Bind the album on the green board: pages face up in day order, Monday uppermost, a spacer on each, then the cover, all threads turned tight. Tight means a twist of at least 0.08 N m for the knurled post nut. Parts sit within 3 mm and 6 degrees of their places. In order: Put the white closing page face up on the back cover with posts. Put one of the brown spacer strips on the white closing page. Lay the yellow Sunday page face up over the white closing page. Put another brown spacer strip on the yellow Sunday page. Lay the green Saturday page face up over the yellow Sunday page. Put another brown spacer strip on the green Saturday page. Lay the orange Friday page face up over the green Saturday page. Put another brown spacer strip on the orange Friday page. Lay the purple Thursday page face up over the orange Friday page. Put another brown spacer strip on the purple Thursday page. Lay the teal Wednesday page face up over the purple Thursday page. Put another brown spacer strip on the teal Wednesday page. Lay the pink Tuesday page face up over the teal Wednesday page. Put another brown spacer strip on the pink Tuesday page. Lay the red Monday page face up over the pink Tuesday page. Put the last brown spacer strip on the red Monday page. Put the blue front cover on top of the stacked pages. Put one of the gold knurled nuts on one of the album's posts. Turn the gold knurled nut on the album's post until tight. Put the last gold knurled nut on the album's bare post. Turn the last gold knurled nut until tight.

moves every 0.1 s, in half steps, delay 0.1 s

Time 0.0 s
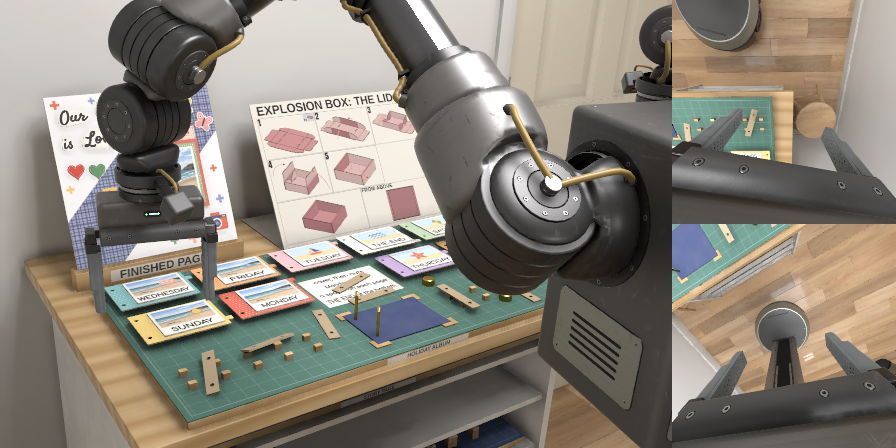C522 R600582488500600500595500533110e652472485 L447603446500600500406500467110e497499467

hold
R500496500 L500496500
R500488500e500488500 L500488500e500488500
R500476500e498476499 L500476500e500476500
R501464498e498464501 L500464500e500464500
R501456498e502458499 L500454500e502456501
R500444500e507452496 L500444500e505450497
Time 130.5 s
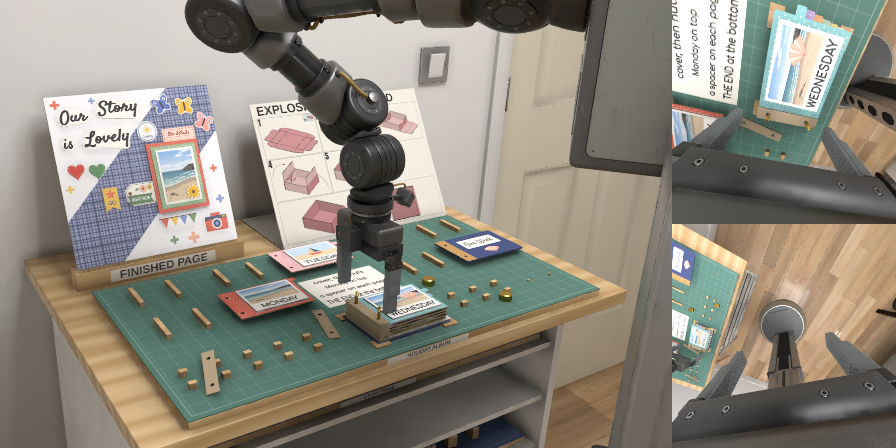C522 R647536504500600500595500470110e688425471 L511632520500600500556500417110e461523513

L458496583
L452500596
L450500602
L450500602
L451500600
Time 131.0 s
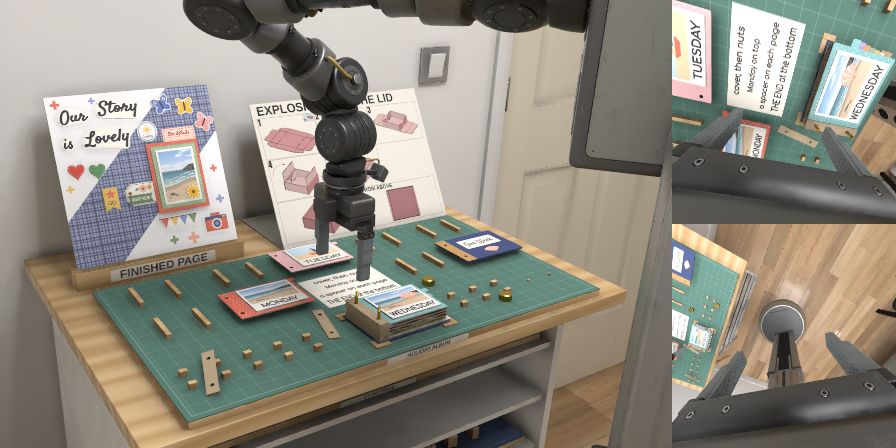C522 R647536504500600500595500470110e688425471 L500631542501600499555499417110e462522515

L449500599501502502500
L448500601e522510538
L449504599e526512544
L455510593e530516545
L462520578e533522543
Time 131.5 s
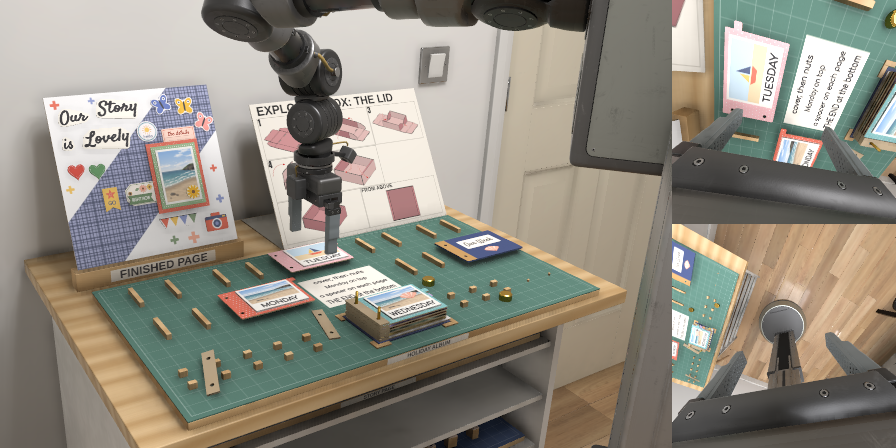C522 R647536504500600500595500470110e688425472 L487631567500600500554500416110e468525525

L474526553
L485528529
L495522511
L498514501
L501508498
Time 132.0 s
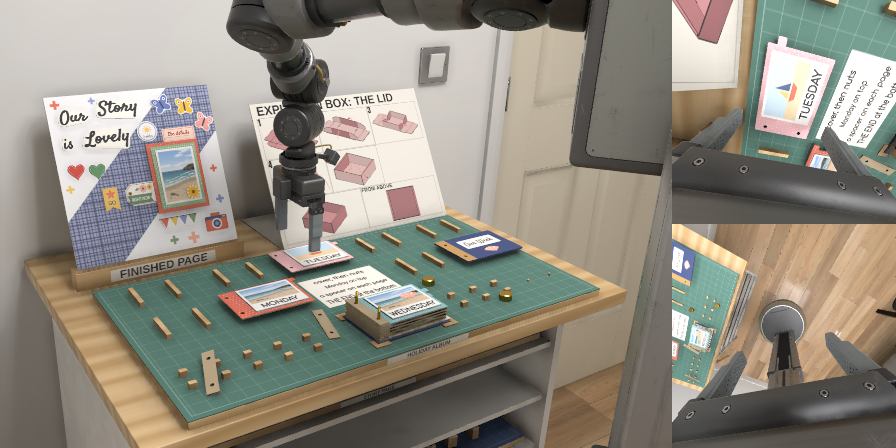C522 R647536504500600500595500470110e688425472 L482637578500600500554500416110e473530531

hold
L500500500
hold
hold
L501510498
L502520494
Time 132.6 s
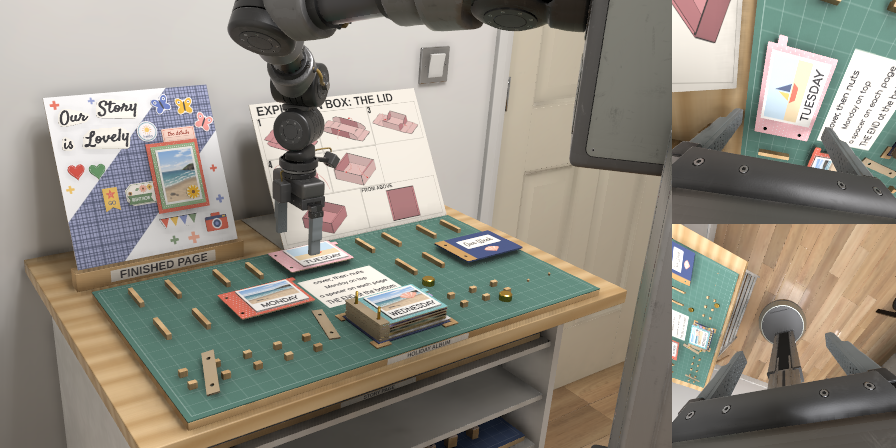C522 R647536504500600500595500470110e688425472 L482638577500600500554500416110e473530531

L504532495
L502536494
L501532496
L501520498
hold
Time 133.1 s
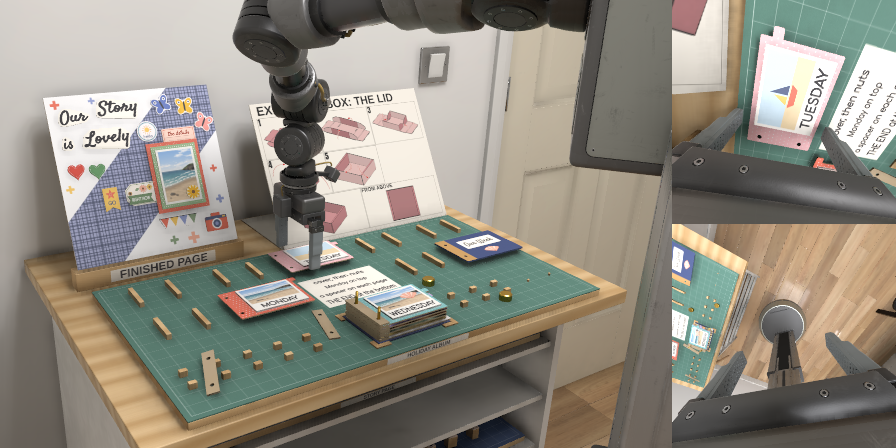C522 R647536504500600500595500470110e688425472 L482646576500600500554500416110e475534532

hold
hold
L500500500500500500478
hold
hold
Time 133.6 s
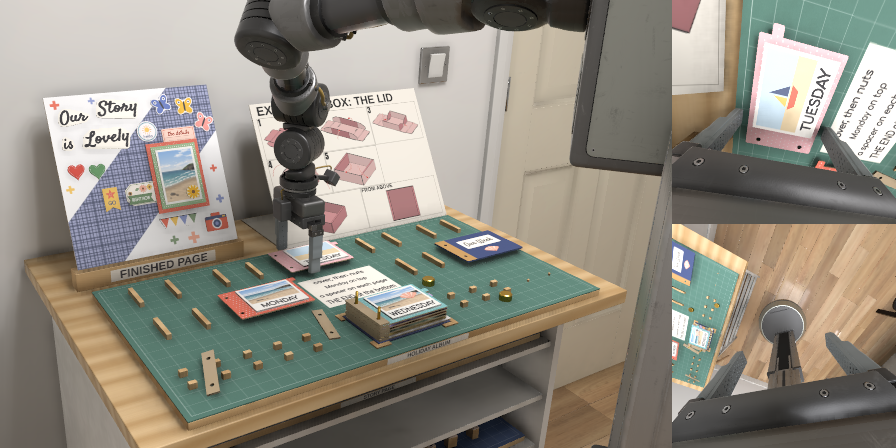C522 R647536504500600500595500470110e688425472 L482646576500600500554500416096e475535532

hold
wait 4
L502488501
L502472499
L504450495
L509436484
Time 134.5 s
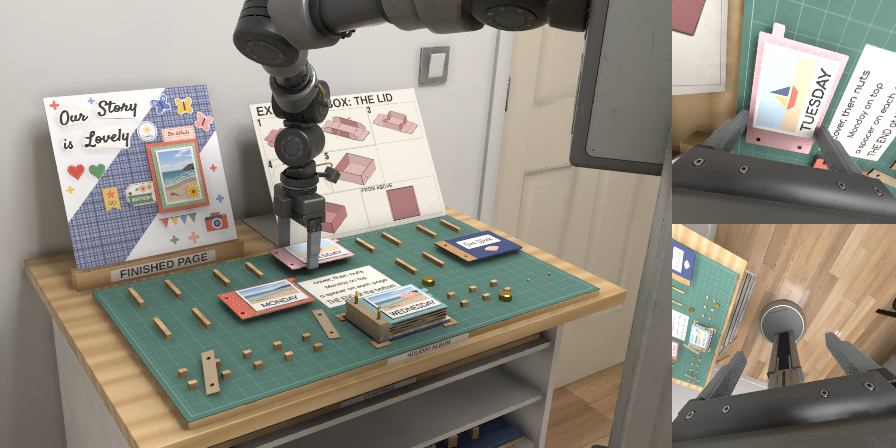C522 R647536504500600500595500470110e688425472 L483643576500600500554500416093e473532530

L523436465
L535450446
L547470427
L555486414
L561496410
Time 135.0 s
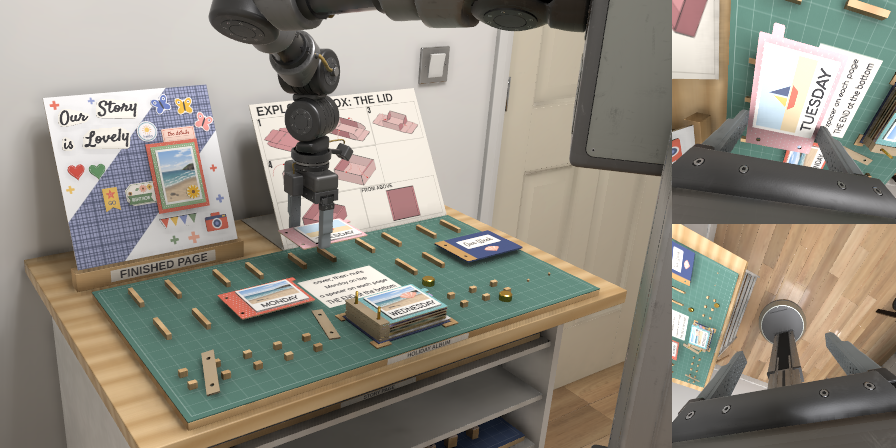C522 R647536504500600500595500470110e688425472 L491631564499600500554501416093e465524521

L562500408
L562500408499498498500
L563500404
L562500406
L560500407
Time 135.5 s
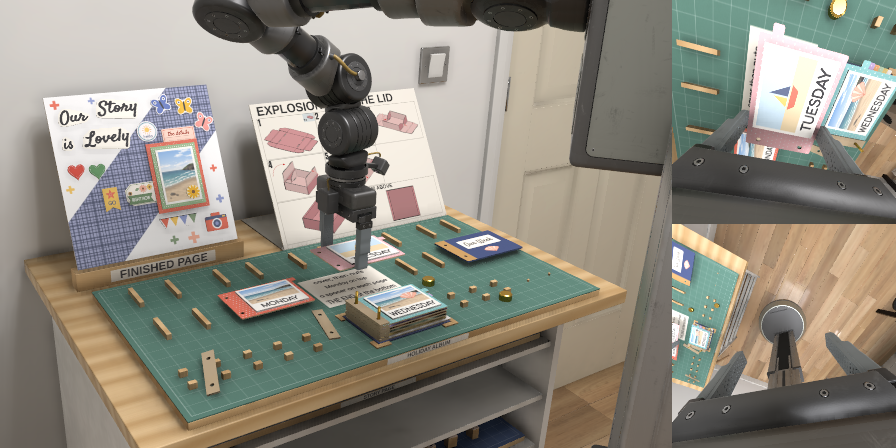C522 R647536504500600500595500470110e688425472 L506630540500600500555500417093e463524517

L557502415
L550506425
L537512447e513520519
L523514465
L510514486
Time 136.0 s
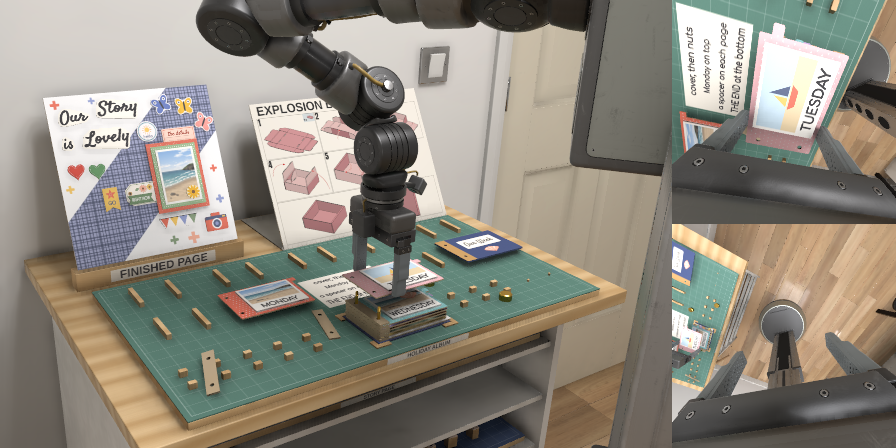C522 R647536504500600500595500470110e688425471 L518632522500600500555500417093e465529520

L504512495
L500508500
hold
L500500500
hold
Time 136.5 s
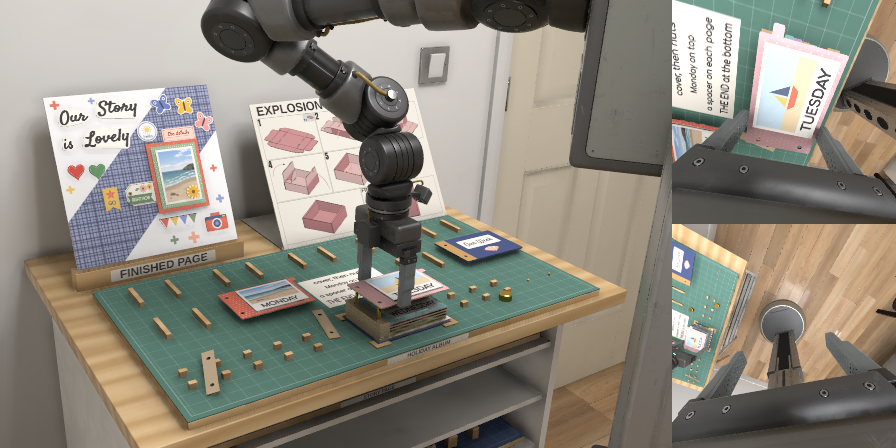C522 R647536504500600500595500470110e688425471 L519634521500600500555500417093e466530520

hold
L500502500500498500500
L498506499
L500510500
L501512498
L501514498
L501516498
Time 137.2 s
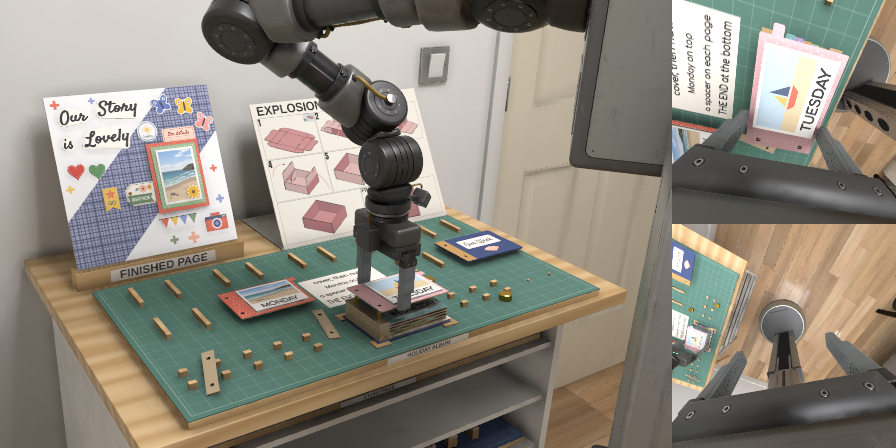C522 R647536504500600500595500470110e688425471 L519636521500600500556500417093e466531520

L500518500
L500518500
L500512500
L500508500500500500517
hold
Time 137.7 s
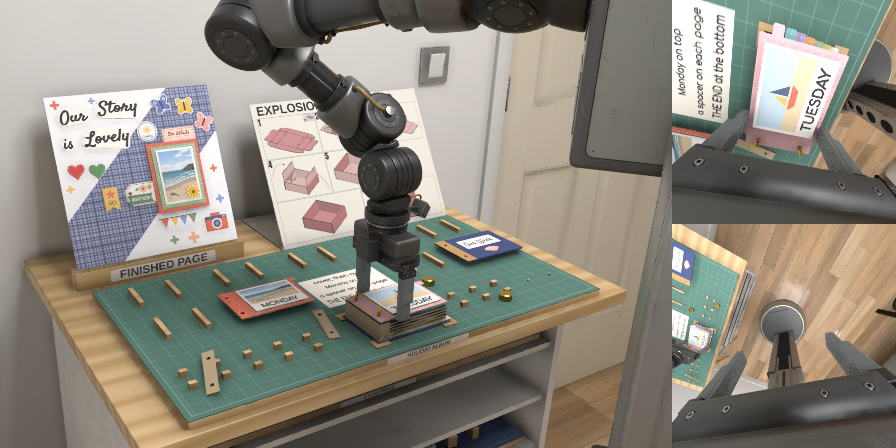C522 R647536504500600500595500470110e688425471 L518640521500600500556500417093e467533521

hold
hold
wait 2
L500488500500496500500
L500478500500490500500
L498472499500478500500
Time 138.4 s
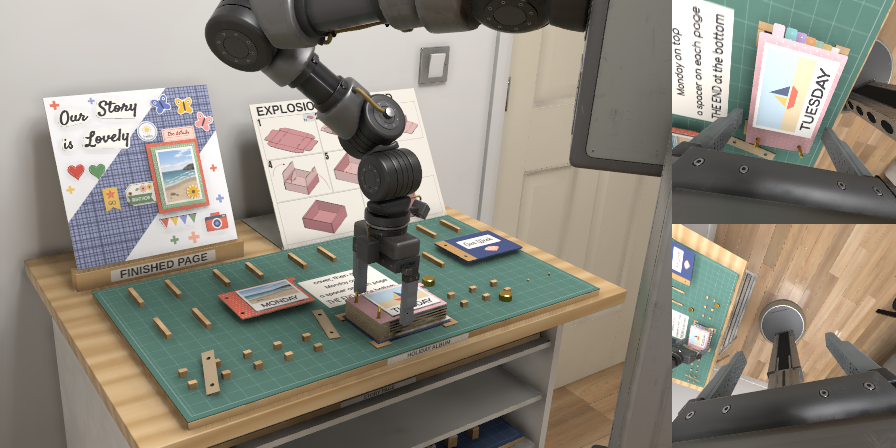C522 R647536504500600500595500470110e688425471 L519639521500600500557500418110e467532521

L496474499499466502500
L494474498500460500500
L492474500500458500500
L484478497500460500500
L480484496500460500500
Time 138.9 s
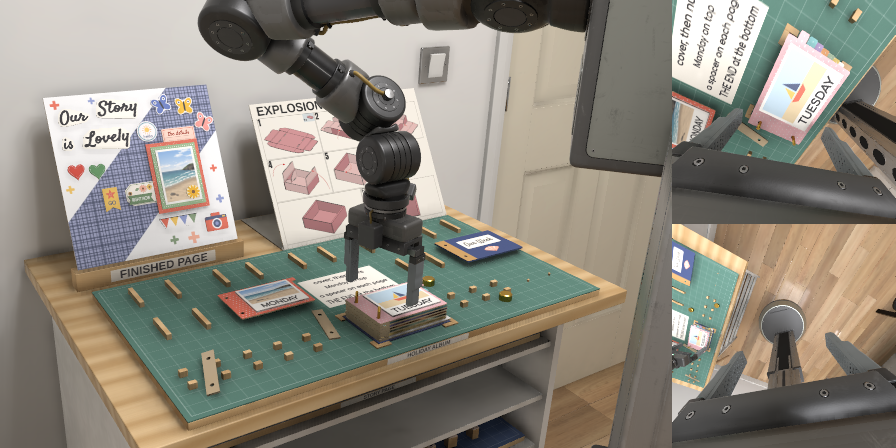C522 R647536504500600500595500470110e688425471 L517633520500600500580500440110e464527518

L475490494500460500500
L475496494500458500460
L472498496500458500460
L474500496500460500460
L472500496499460502460
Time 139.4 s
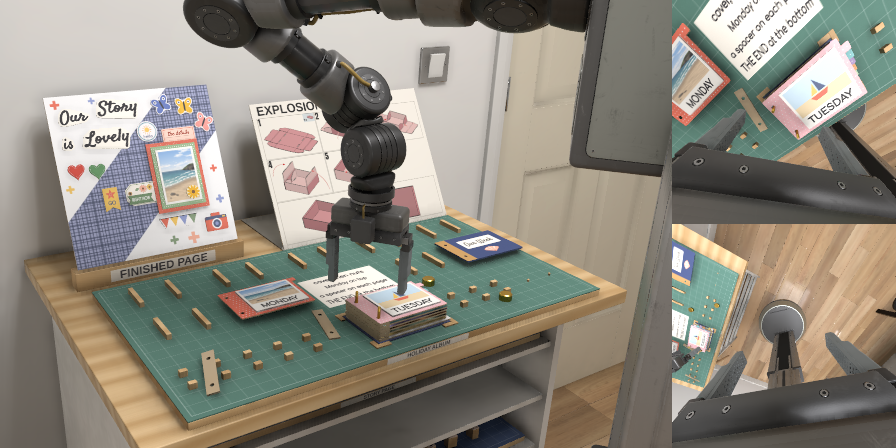C522 R647536504500600500595500470110e688425471 L511631519500600500596500472088e460522512

L472500496499460502471
L472500496500460500500
L472500496500460500500
L472500496500458500500
L474502496500460500500
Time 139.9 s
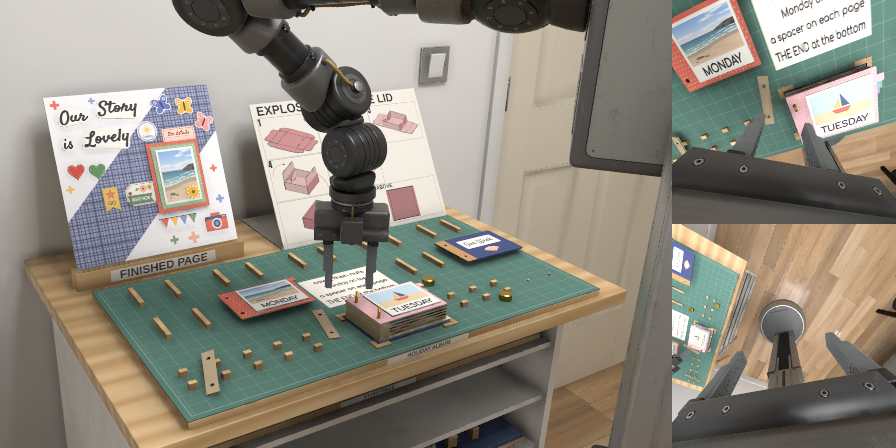C522 R647536504500600500595500470110e688425471 L503631518500600500600500508051e458518507

L475504494500460500500
L476506497500462500500
L482508497500472500500
L490510497500484500500
hold
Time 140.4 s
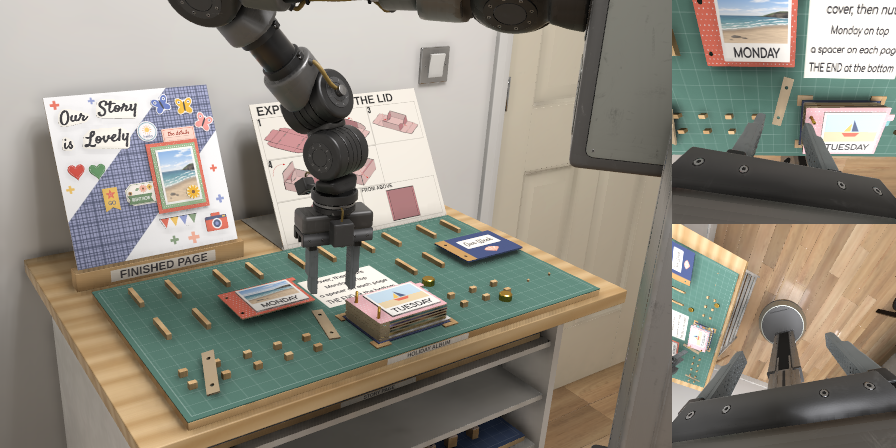C522 R647536504500600500595500470110e688425471 L498632517500600500593500537051e457516505

hold
hold
L500504500500502500477
L500510500
L500514500
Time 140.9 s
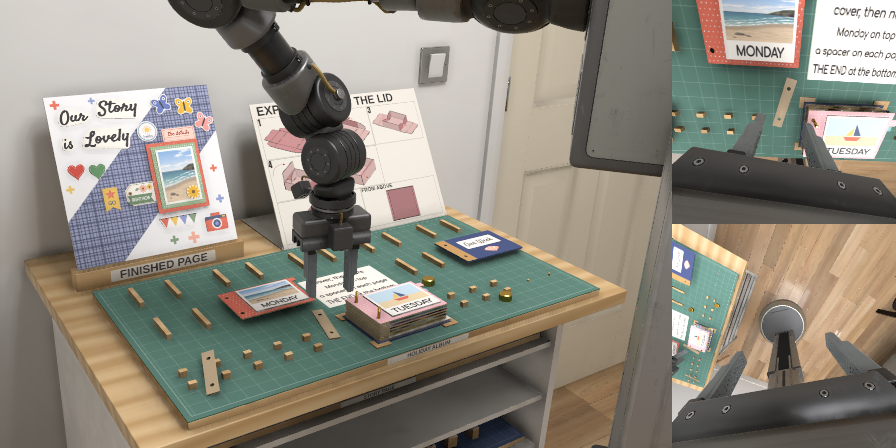C522 R647536504500600500595500470110e688425471 L497634517500600500592500538041e457517505

L500516500500502500500
L498534499500506500500
L496554499500510500500
L498556499500510500500
L498546499
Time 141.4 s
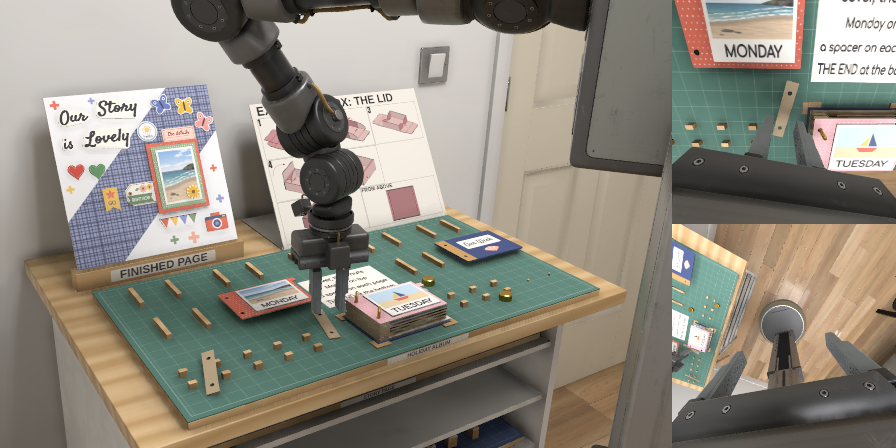C522 R647536504500600500595500470110e688425471 L497644517500600499594500533028e459523509

L500530500502504501500
L501518498
hold
L500502500
L500500500
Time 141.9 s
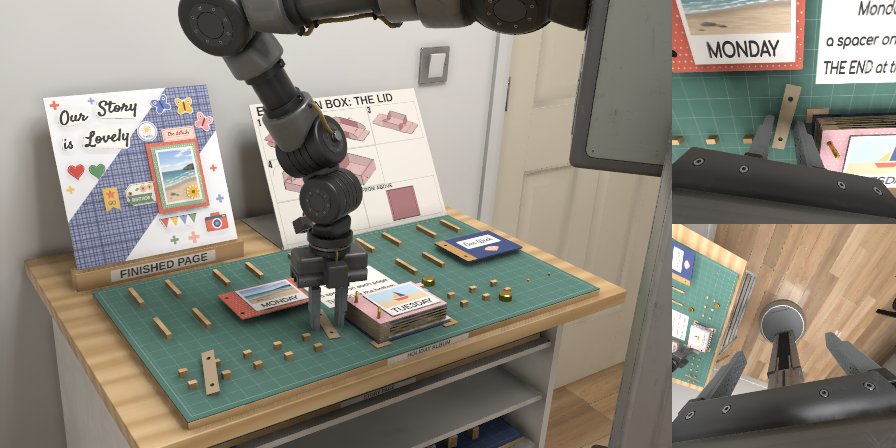C522 R647536504500600500595500470110e688425471 L497648517500600500595500531028e461527511

L500500500500498500484
hold
L500500500500500500500
hold
hold
hold
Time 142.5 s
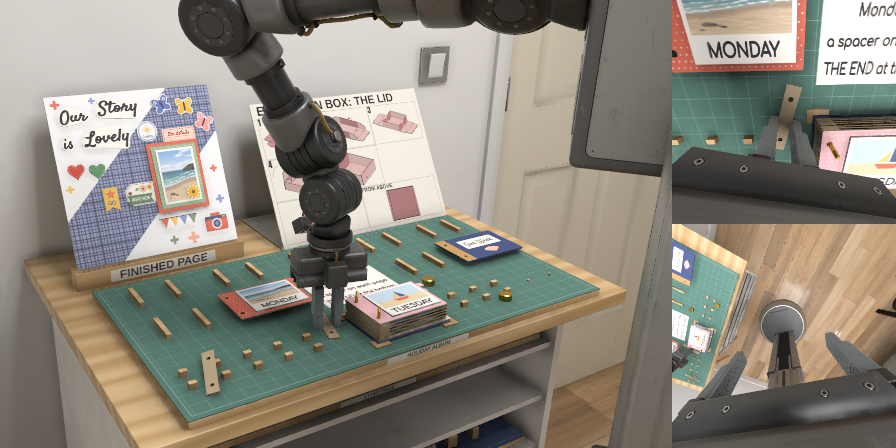C522 R647536504500600500595500470110e688425471 L497649517500600500595500532017e461527511

L500500500500500500495
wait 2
L500486500
L501468498500498500500
L502438499500490500500
L508420500500482500500
L517426499500480500500
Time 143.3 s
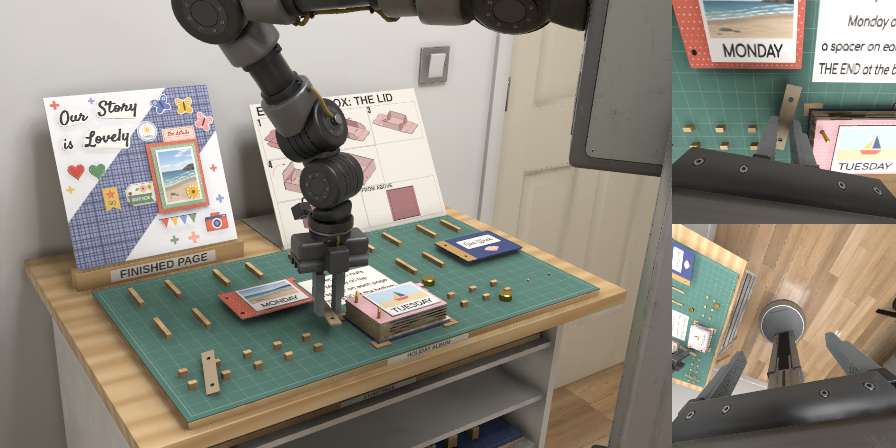C522 R647536504500600500595500470110e688425471 L497638517500600500593500538017e458519507

L530446497500482500500
L552472493498482499500
L567492491498480499500
L565508493500484500500
L550514494500486500500e523538542
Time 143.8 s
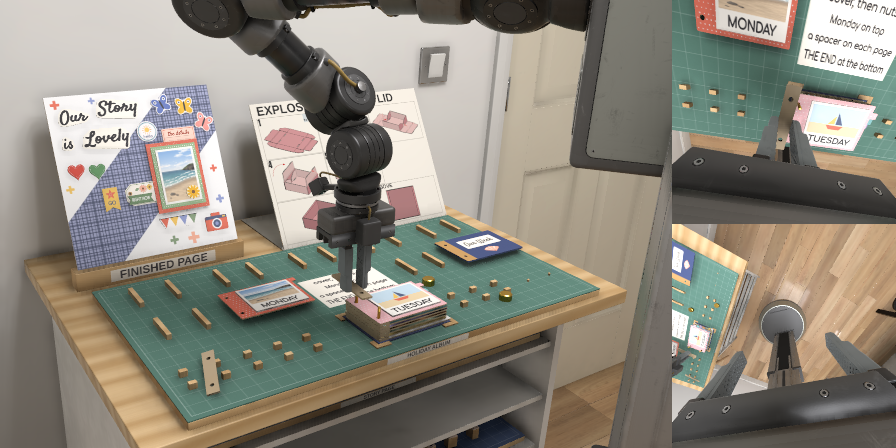C522 R647536504500600500595500470110e688425471 L510631516500600500585500552017e460523510

L528516496
L511512499
L501508496
hold
hold
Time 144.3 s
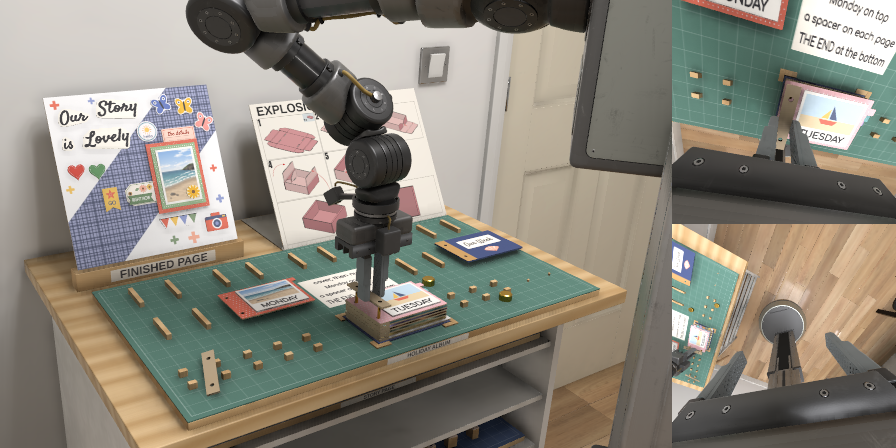C522 R647536504500600500595500470110e688425471 L513634515500600500583500555017e462526514

hold
L500502500500498500500
L500506500
L500510500
L500512500
L500516500
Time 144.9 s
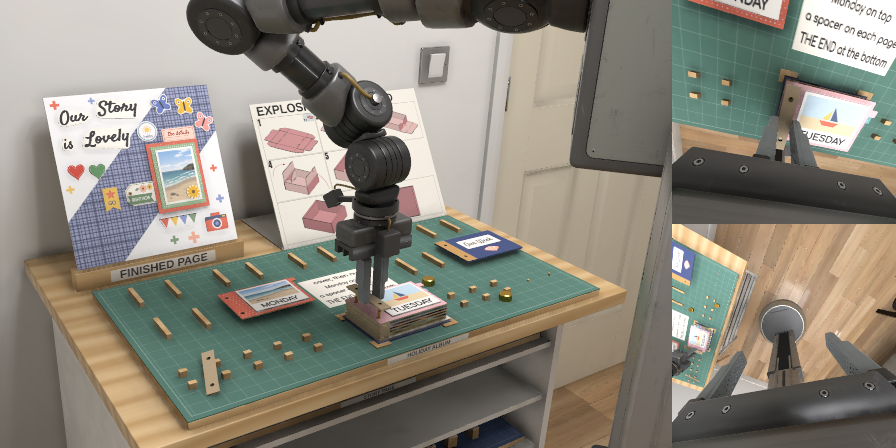C522 R647536504500600500595500470110e688425471 L513635515500600500583500556017e462527515

L499520502
L502516501
L500510500500500500511
L500504500
hold
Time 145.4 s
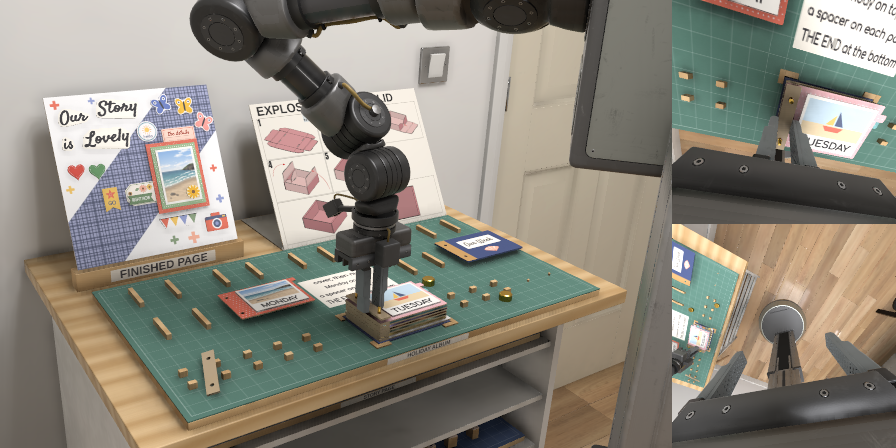C522 R647536504500600500595500470110e688425471 L513639515500600500583500556017e463529516

hold
hold
hold
L500488500500504500500
L498474501500510500500
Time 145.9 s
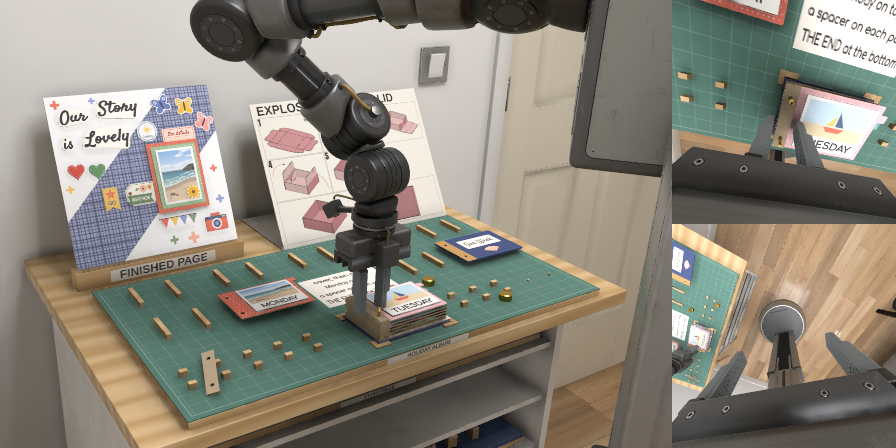C522 R647536504500600500595500470110e688425471 L513638515500600500583500555028e463528516

L491464503500522500500
L482462505500532500500
L470472508500538500500
L460486513500540500540
L454496515500542500540
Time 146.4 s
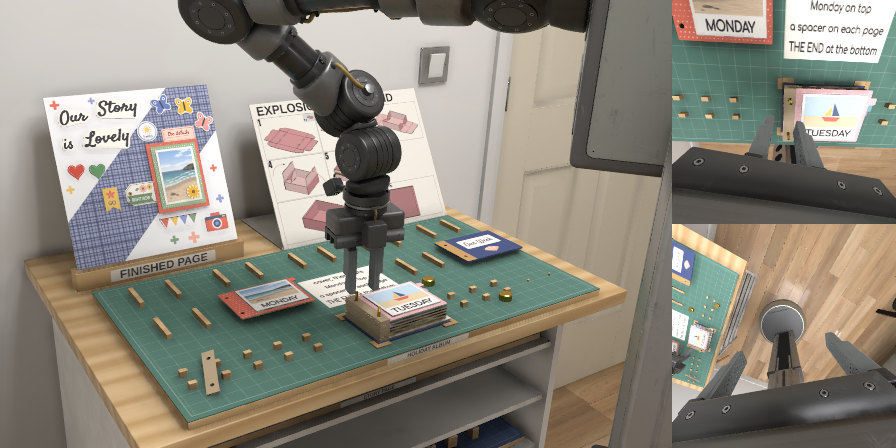C522 R647536504500600500595500470110e688425471 L508631517500600500595500531028e459521510

L451500516500540500540
L452500515500540500540
L452498515500540500540
L454498515500540500540
L454500515500540500538
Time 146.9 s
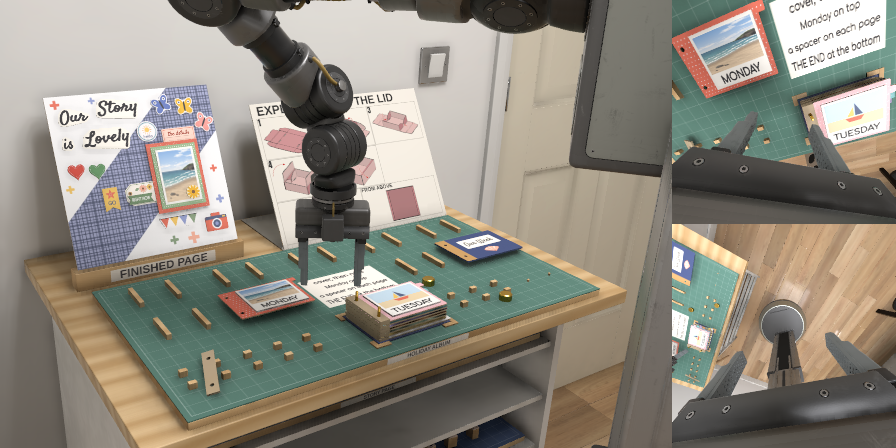C522 R647536504500600500595500470110e688425471 L495631521500600500600500495086e457515504

L454500515500540500500
L451500516502540501500
L451500516502540501500
L452500515500540500500
L454500515500540500500
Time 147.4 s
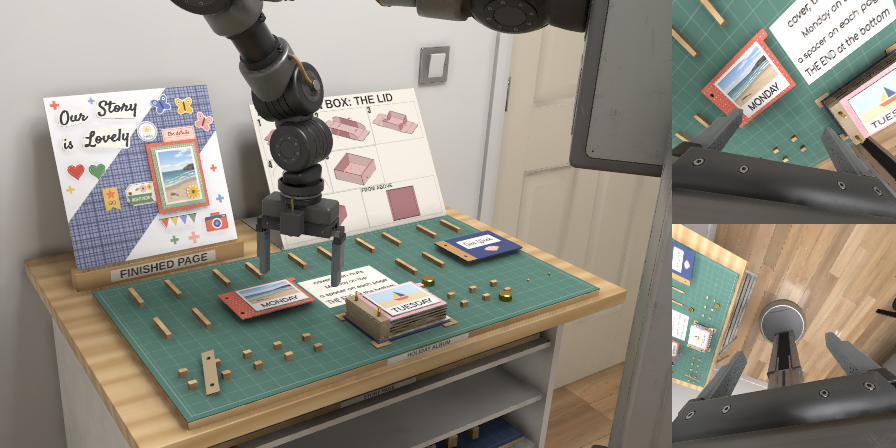C522 R647536504500600500595500470110e688425471 L483631525500600500592500461110e455511500

L453502517500540500500
L453504517502540501500
L454506515500540500500
L454510513499540502500
L456516514500540500500
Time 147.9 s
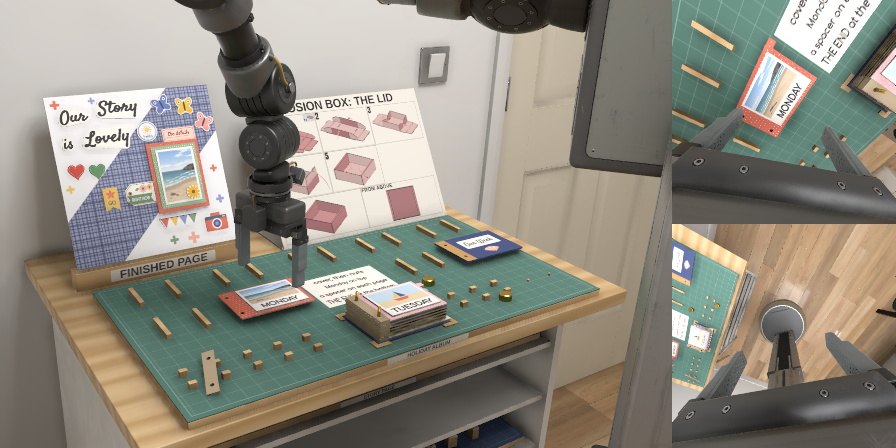C522 R647536504500600500595500470110e688425471 L471632529500600500572500431110e455511499

L465522510502538501500
L477526508500532500500
L490522505500520500500
L495516503500510500500
hold
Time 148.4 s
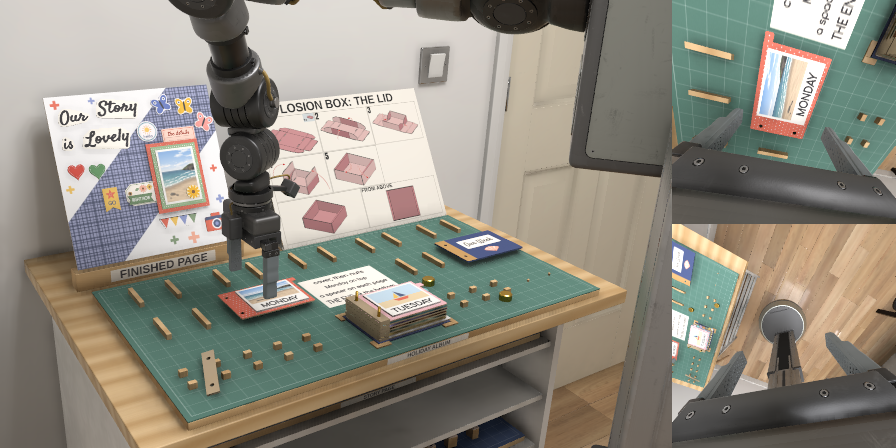C522 R647536504500600500595500470110e688425471 L466638531500600500555500416110e456514502

hold
hold
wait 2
L500510500
L499522502
L499532502
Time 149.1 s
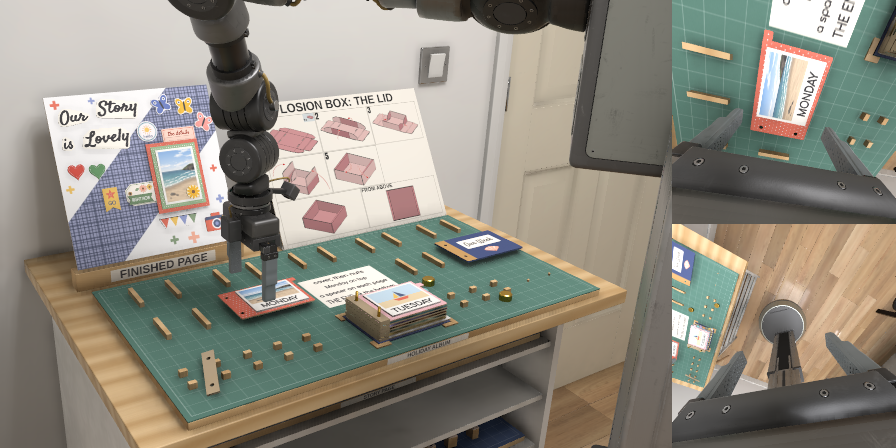C522 R647536504500600500595500470110e688425471 L466639531500600500554500416110e457515503

L499536504
L499530502
L500520500
hold
hold
